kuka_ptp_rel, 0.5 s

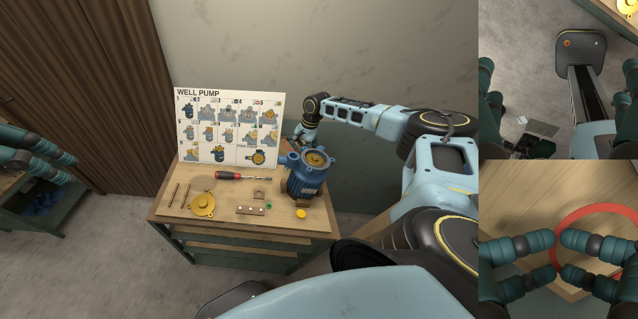R joints 85 68 -102 73 93 -73 -13, 493 -483 863, 0 0 -100, 95 31 0, 2, tips 19 -9 109, 19 9 109, -19 9 109, -19 -9 109. L joints 152 50 -116 110 -47 100 -35, 362 195 1206, 0 0 -100, 0 -100 0, 112, tips 19 66 131, 19 -66 131, -19 -66 131, -19 66 131. Torso joints 698. Base. Head -24 49. Camera 125 -33 1395, 60 -27 -75, -41 -91 0

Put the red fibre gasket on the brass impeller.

R: PTP_REL {A1 8.84, A2 10.52, A3 7.46, A4 15.34, A5 -1.12, A6 -15.71, A7 -5.62}
R: GRIP(0.0)
L: PTP_REL {A1 -0.03, A2 -0.03, A3 -0.01, A4 -0.05, A5 -0.01, A6 -0.01, A7 -0.03}
